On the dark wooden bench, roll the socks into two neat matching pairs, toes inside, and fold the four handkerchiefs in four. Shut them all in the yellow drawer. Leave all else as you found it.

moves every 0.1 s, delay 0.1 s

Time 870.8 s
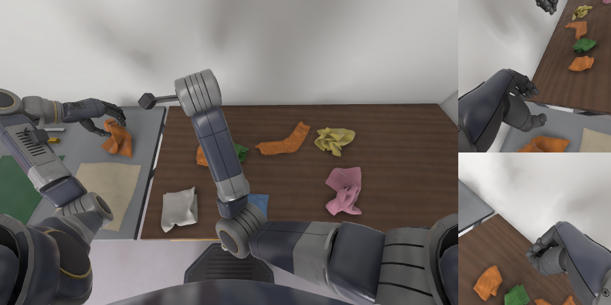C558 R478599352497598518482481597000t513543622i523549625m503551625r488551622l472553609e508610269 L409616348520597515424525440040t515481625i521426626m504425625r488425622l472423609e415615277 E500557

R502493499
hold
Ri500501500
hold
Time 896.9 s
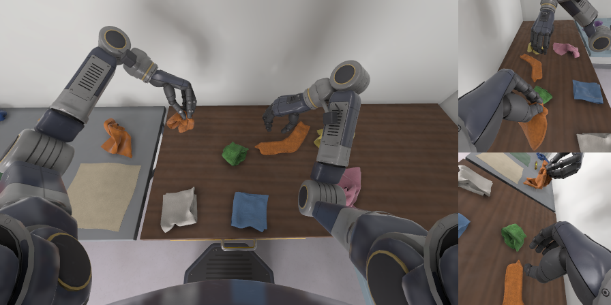C558 R540619348494600501404494526030t515524624i522570626m504569625r488570621l473572610e559617287 L469604350524585453411500454000t515462625i521448626m509447626r487453622l472451609e402583296 E500557

L500505500500484500500
L500506500500484501500e489508484
L499506500500483501500
L499505500500483500500
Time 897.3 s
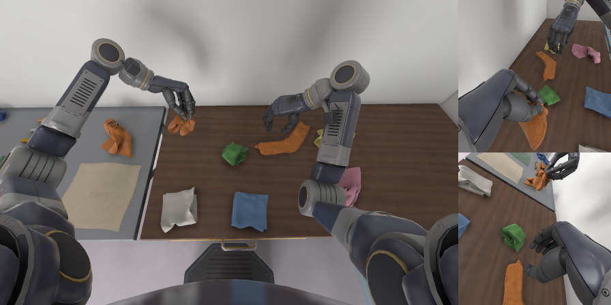C558 R540619348494600501404494526030t515524624i522570626m504569625r488570621l473572610e559617287 L469606351534585460425499434000t515461625i521448626m509447627r487453622l472451609e397587289 E500557

L499506500501483500500
L500506500501482500500
L500506500500482500500
L500507500500482500500e494506485
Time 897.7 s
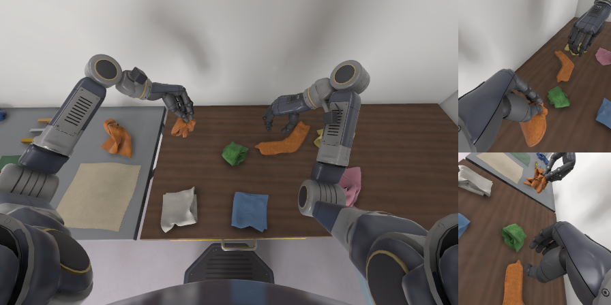C558 R540619348494600501404494526030t515524624i522570626m504569625r488570621l473572610e559617287 L469609352544585471445500417000t514461625i521448626m509447627r487453622l472451609e394592282 E500557

L500507500500481500500
L500507501500481500500
L500507501500482499500
L500508501501482499500
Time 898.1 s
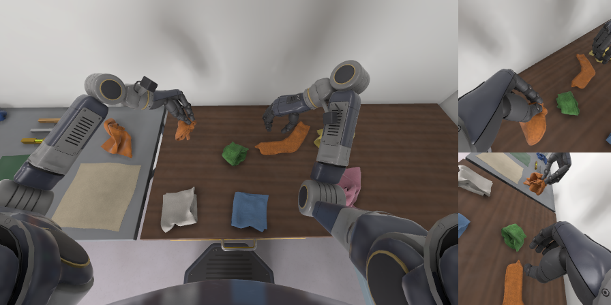C558 R540619348494600501404494526030t515524624i522570626m504569625r488570621l473572610e559617287 L469613354550585484470500404000t514461625i521448626m509447627r487453622l472451609e392596275 E500557

L501508502501482499500
L501509502500482499500
L501509502500482499500e505510495
L501509502500482499500
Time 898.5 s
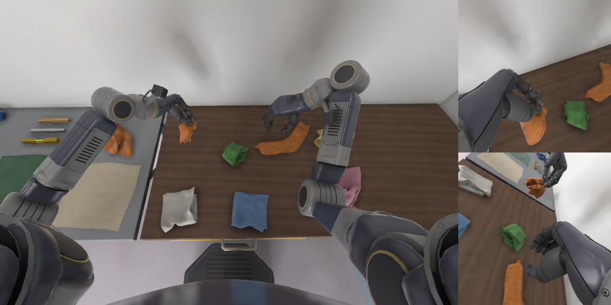C558 R540619348494600501404494526030t515524624i522570626m504569625r488570621l473572610e559617287 L469617355554584499497501400000t514461625i521448626m509446627r487453622l472451609e394601271 E500557

L501509502500483499500
L502509501500484499500
L502510501500484499500
L502510501501484499500
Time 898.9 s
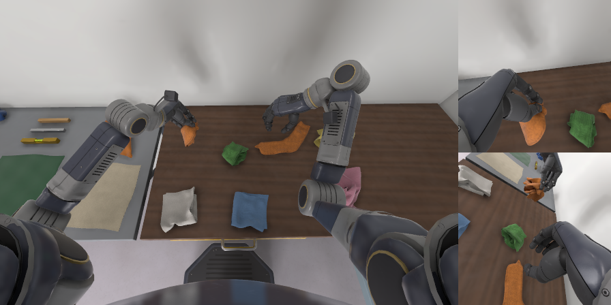C558 R540619348494600501404494526030t515524624i522570626m504569625r488570621l473572610e559617287 L470621357554583513523500403000t514460625i521448626m509446627r487453622l472451609e400608269 E500557

L501510501501485500500e514512499
L501509501500486500500
L501509500500487499500
L501510499500488499500
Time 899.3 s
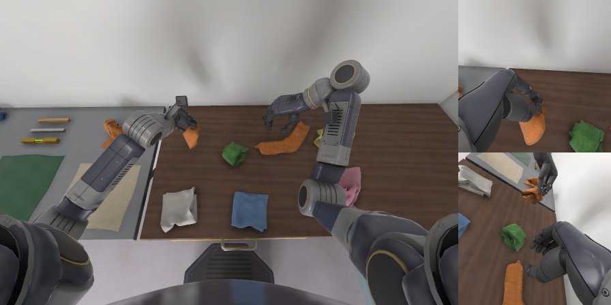C558 R540619349494600501404494526030t515524624i522570626m504569625r488570621l473572610e559617287 L470625359551582525544500410000t514460625i521448626m509446627r487453622l472451609e406614268 E500557

L501510499500488500500
L501509499500489500500
L501509499500489499500
L501509499500490499500
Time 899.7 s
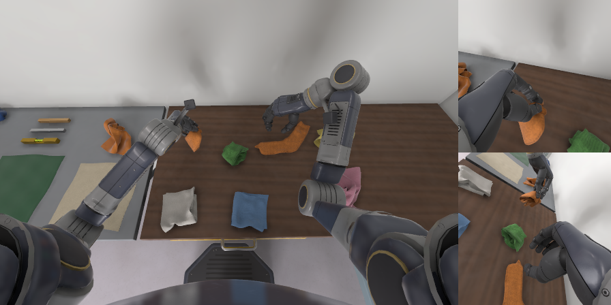C558 R540619349494600501404494526030t515524624i522570626m504569625r488570621l473572610e559617287 L470630359547582534559500419000t513460624i521448626m509446627r487453622l472451609e412618267 E500557

L500509499501492500500
L500509498501493500500e506504498
L501509498501493499500
L500509498501494499500
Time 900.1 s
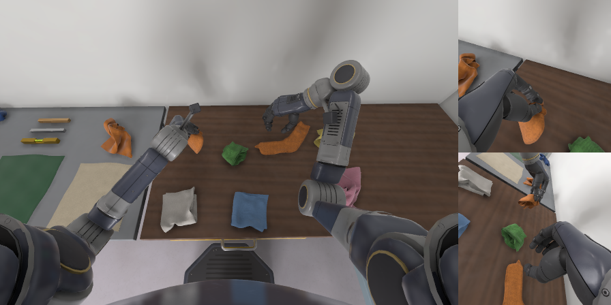C558 R540619348494600501404494526030t515524624i522570626m504569625r488570621l473572610e559617287 L470634359543581540569500427000t513460624i521448626m509446627r487453622l472451609e416621265 E500557

L500510498500494500500
L500510499500494500500
L501510499501495499500
L501510498501495499500
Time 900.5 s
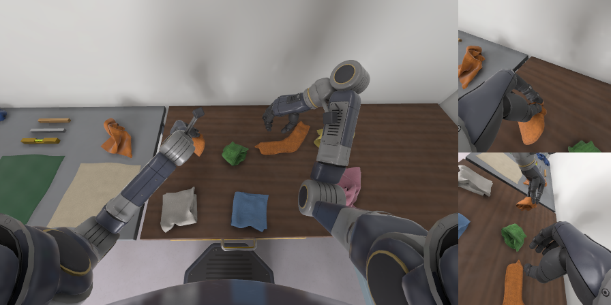C558 R540619349494600501404494526030t515524624i522570626m504569625r488570621l473572610e559617287 L470638359540580544575500434000t513460624i521448626m509446627r487453622l472451609e419623263 E500557

L500508498501495500500
L500505499
hold
hold
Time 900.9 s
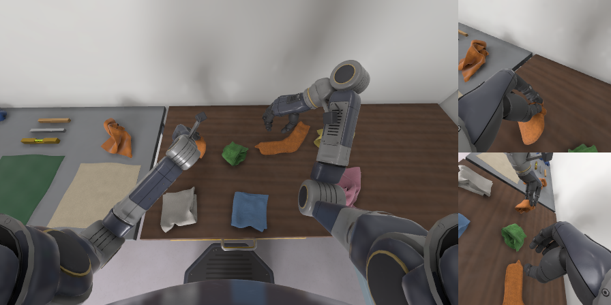C558 R540619349494600501404494526030t515524624i522570626m504569625r488570621l473572610e559617287 L470642359538580547578500438000t513460624i521448626m509446627r487453622l472451609e421624262 E500557

hold
hold
hold
L500501498
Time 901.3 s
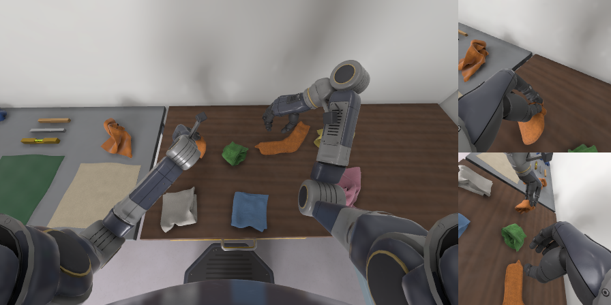C558 R540619349494600501404494526030t515524624i522570626m504569625r488570621l473572610e559617287 L470642359538580547578500438000t513460624i521448626m509446627r487453622l472451609e421624262 E500557

L499502498
L499503497
L499504497499499500500
L498505497e498499500
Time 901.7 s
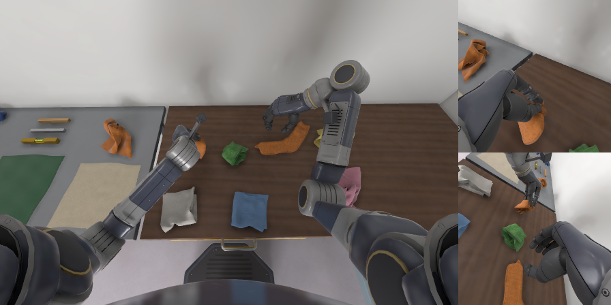C558 R540619349494600501404494526030t515524624i522570626m504569625r488570621l473572610e559617287 L470643358538580547578500438000t513460624i521448626m509446627r487453622l472451609e422625261 E500557

L498505497
L497506496499500501500
L498507495
L497506494499500501500
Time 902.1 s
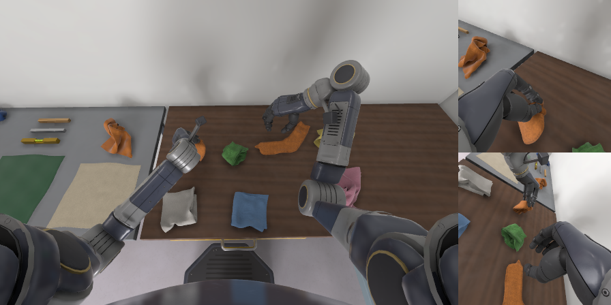C558 R540619349494600501404494526030t515524624i522570626m504569625r488570621l473572610e559617287 L469646357537581546579499438000t513460624i521448626m509446627r487453622l472451609e421625259 E500557

L497506494498500502500
L497506494496500504500
L497506494493500505500
L496505493492500506500
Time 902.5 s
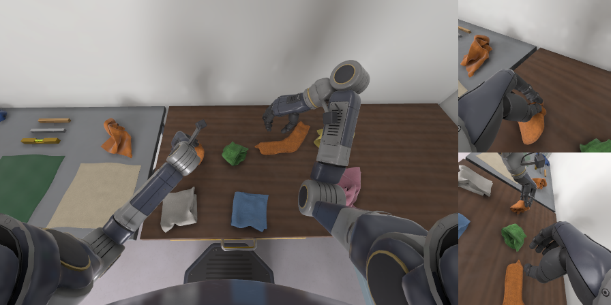C557 R540619349494600501404494526030t515524624i522570626m504569625r488570621l473572610e559617287 L468649355533584542579500438000t513460624i521448626m509446627r487453622l472451609e421625260 E500557

L496505493493500506500
L497504493494500505500
L497503493494500504500
L497503493494500504500
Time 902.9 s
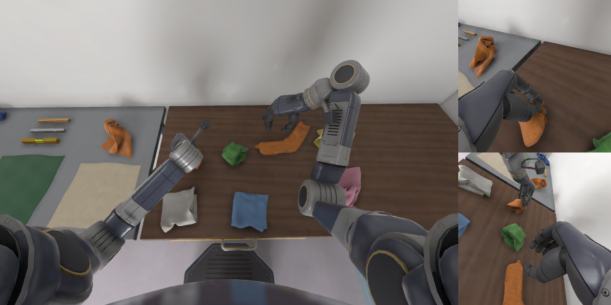C558 R540619349494600501404494526030t515524624i522570626m504569625r488570621l473572610e559617287 L466651352526591533579500438000t513460624i521448626m509446627r487453622l472451609e421624263 E500557

L497502494495500504500
L498501495496500504500
L498501496496500503500
L498501496497500502500
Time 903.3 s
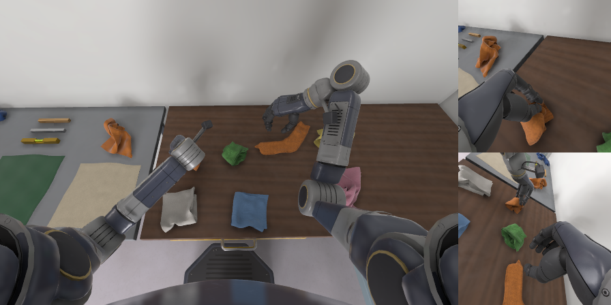C558 R540619349494600501404494526030t515524624i522570626m504569625r488570621l473572610e559617287 L465652350521594526579500438000t513460624i521448626m509446627r487453622l472451609e421623266 E500557

L498501496498500502500
hold
hold
hold
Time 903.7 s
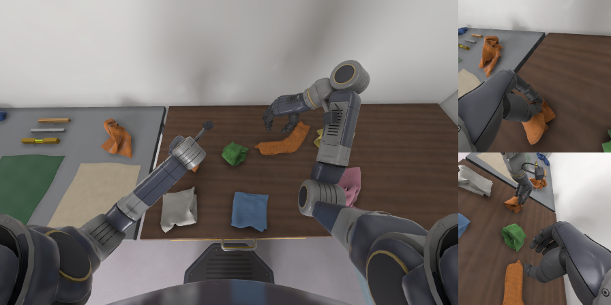C558 R540619349494600501404494526030t515524624i522570626m504569625r488570621l473572610e559617287 L464653349519595523579500438000t513460624i521448626m509446627r487453622l472451609e421623266 E500557

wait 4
L499500498498500501500e498497506
L499501497497500502500e498496507
L498502496497500503500e499497507
L498502496496500503500
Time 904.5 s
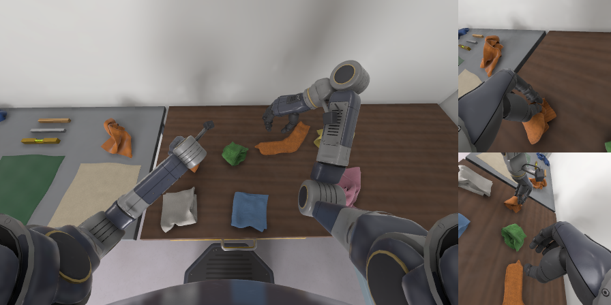C558 R540619349494600501404494526030t515524624i522570626m504569625r488570621l473572610e559617287 L463654348516597520579500438000t513460624i521448626m509446627r487453622l472451609e420622268 E500557

L498502495495500503500
L498502495495500504500
L497503494494500505500
L497504494493500506500
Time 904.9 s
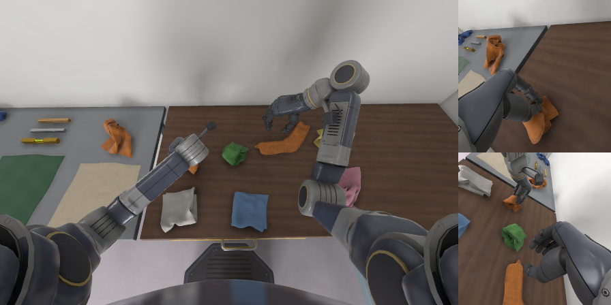C558 R540619349494600501404494526030t515524624i522570626m504569625r488570621l473572610e559617287 L462655346510599512579500438000t513460624i521449626m509446627r487453622l472451609e421621271 E500557

L497504493493500506500
L497504493493500506500
L497504493493500506500
L497504493492500506500
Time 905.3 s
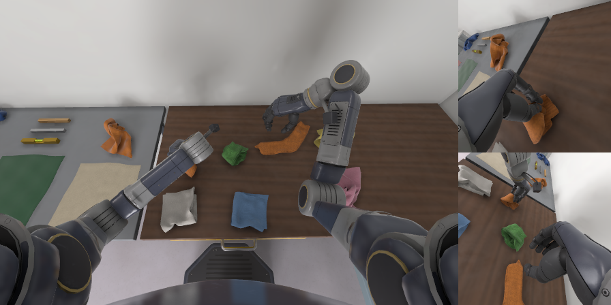C558 R540619349494600501404494526030t515524624i522570626m504569625r488570621l473572610e559617287 L460657342501600501578500438000t513460624i521449626m509446627r487453622l472451609e422620275 E500557

L497503494493500505500
L497502495495500504500
L498502495495500504500
L498502496496499503500
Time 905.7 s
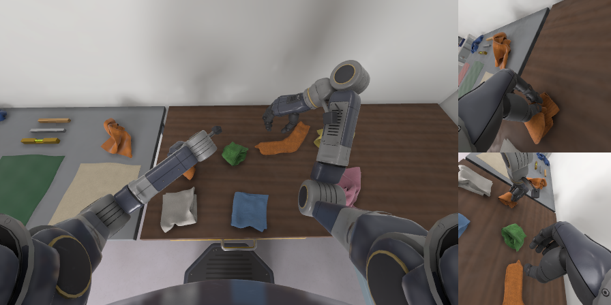C558 R540619348494600501404494526030t515524624i522570626m504569625r488570621l473572610e559617287 L459659340494599492578500438000t513460624i521449626m509446627r487453622l472451609e423619278 E500557

L499502497497500502500
L499502497497500502500
L499501498498500502500
hold
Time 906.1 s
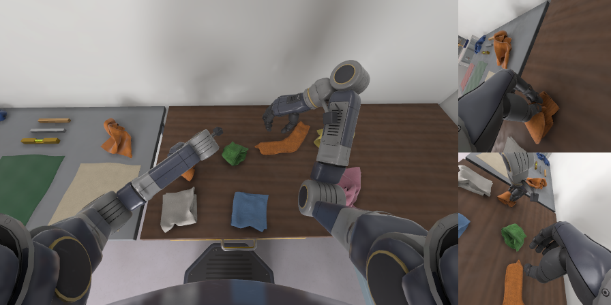C558 R540619348494600501404494526030t515524624i522570626m504569625r488570621l473572610e559617287 L458659339490599488579500438000t513460624i521449626m509446627r487453622l472451609e424618279 E500557

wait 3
Lt507464481i497521490m496514493r500498500l499498500
L499499498t504485493i499504497m496502496r500492500l498490501
Lt502511499i499485500m496486498r498474502l499478501
Lt502521501i500477500m498479500r499472501l501480500
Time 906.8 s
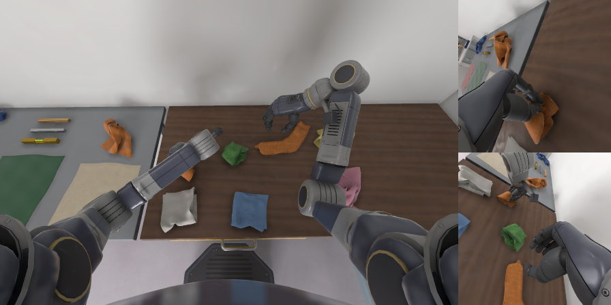C558 R540619349494600501404494526030t515524624i522570626m504569625r488570621l473572610e559617287 L458659339490599488579500438000t512459624i522448626m506443626r487447622l471445610e424618279 E500557

Lt503525501i499477499m498482499r501483499l501487499
Lt501514500i500488499m499492499l501492499
Lt500504500i500497500l501494499
Lm500501500
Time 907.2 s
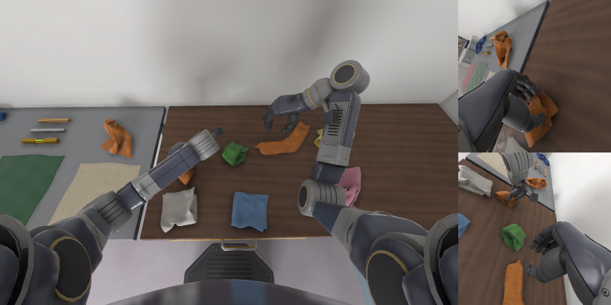C558 R540619349494600501404494526030t515524624i522570626m504569625r488570621l473572610e559617287 L458659339490599488579500438042t516481624i521424625m504425625r488425622l472426610e424618279 E500557

hold
L500499499i500501500
hold
L500498498
L499498498
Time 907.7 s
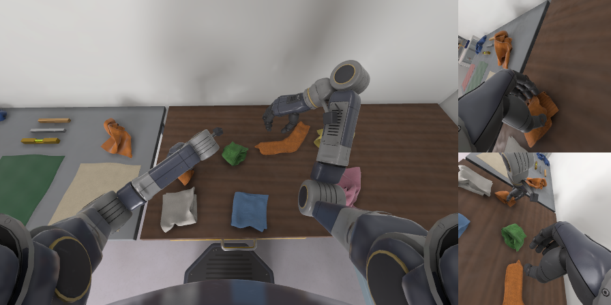C558 R540619348494600501404494526030t515524624i522570626m504569625r488570621l473572610e559617287 L458659339490599488579500438040t515481625i521426625m504426625r488425622l473423609e424618279 E500557

L499499498
L499499498
L499498498
L499498498
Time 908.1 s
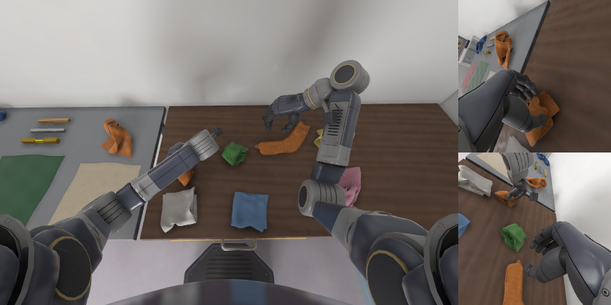C558 R540619348494600501404494526030t515524624i522570626m504569625r488570621l473572610e559617287 L458659338490599488579500438040t515481625i521426625m504426625r488425622l473423609e424618279 E500557

hold
L500499498
hold
hold
hold
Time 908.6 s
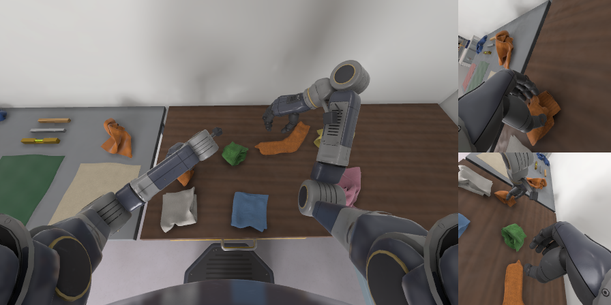C558 R540619348494600501404494526030t515524624i522570626m504569625r488570621l473572610e559617287 L458658338490599488579500438040t515481625i521426625m504426625r488425622l473423609e423618278 E500557

L499496498
L499494498501500499500
L500493498e497497502
L500492497
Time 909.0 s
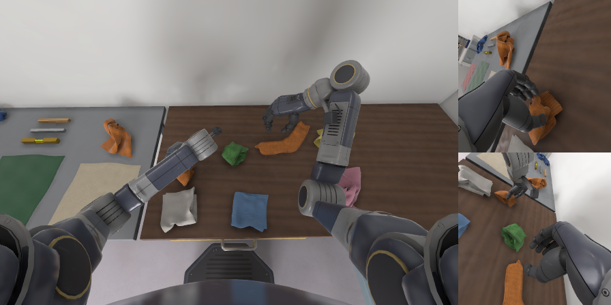C558 R540619348494600501404494526030t515524624i522570626m504569625r488570621l473572610e559617287 L458656337491599489579500438040t515481625i521426625m504426625r488425622l473423609e423618278 E500557

L499491497501500499500
L499490497
L498489497501500499500
L498488497502500499500
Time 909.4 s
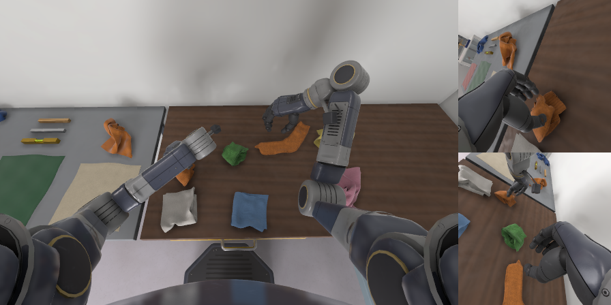C558 R540619348494600501404494526030t515524624i522570626m504569625r488570621l473572610e559617287 L457652337493599490579500438040t515481625i521426625m504426625r488425622l473423609e422618278 E500557

L498488497502500499500
L497487497501501499500
L496485497502505499500
L495484496503510500500
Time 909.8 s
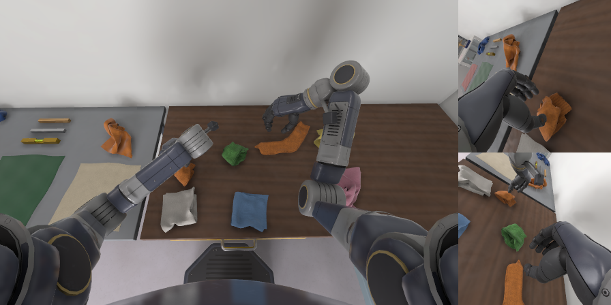C558 R540619349494600501404494526030t515524624i522570626m504569625r488570621l473572610e559617287 L456647336494600493577500436040t515481625i521426625m504426625r488425622l473423609e420618277 E500557

L492484496504513500500e482496491
L489484496504515500500
L486483496504516500500
L482483496504516500500
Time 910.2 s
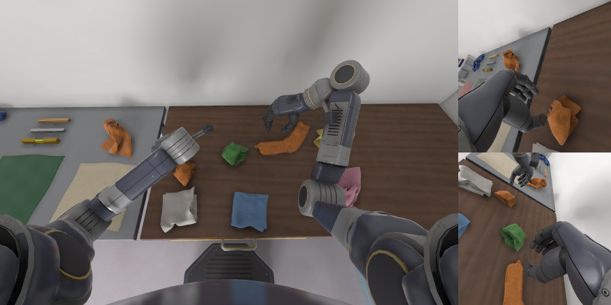C558 R540619348494600501404494526030t515524624i522570626m504569625r488570621l473572610e559617287 L451639335493600500561504421040t515481625i521426625m504426625r488425622l473423609e411616271 E500557

L479484496504516500500
L477484496504516500500e471488470
L475484496504515500500e471485468
L474485496504515500500e473484465
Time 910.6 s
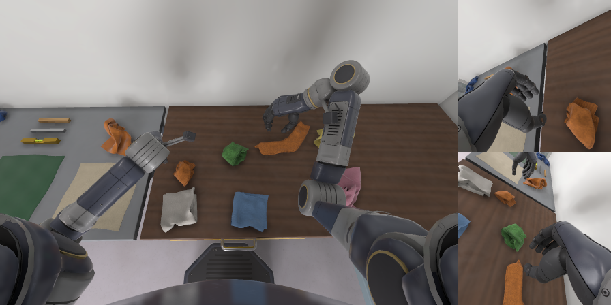C558 R540619349494600501404494526030t515524624i522570626m504569625r488570621l473572610e559617287 L441632334494599508540510409040t515481625i521426625m504426625r488425622l473423609e398611257 E500557

L474486496504514500500e477483464
L474487497503513500500
L475489498503511500500
L476490498503510499500
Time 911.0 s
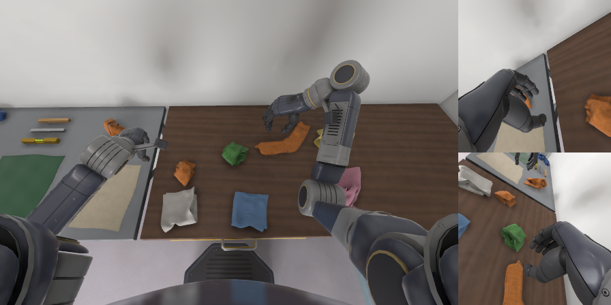C557 R540619349494600501404494526030t515524624i522570626m504569625r488570621l473572610e559617287 L430627334496599514521515403040t515481625i521426625m504426625r488425622l473423609e389603242 E500557

L478490497502509499500
L480491498502508500500
L482492498502508500500
L483493498502507500500
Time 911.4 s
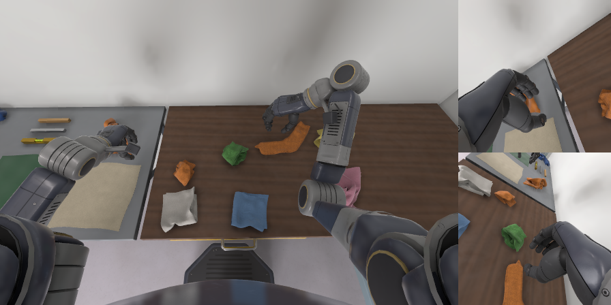C557 R540619349494600501404494526030t515524624i522570626m504569625r488570621l473572610e559617287 L421623333499598517507517402040t515481625i521426625m504426625r488425622l473423609e385596232 E500557

L484494499502506500500e494484486
L487494499502505500500e494485489
R501500499 L492496499
hold
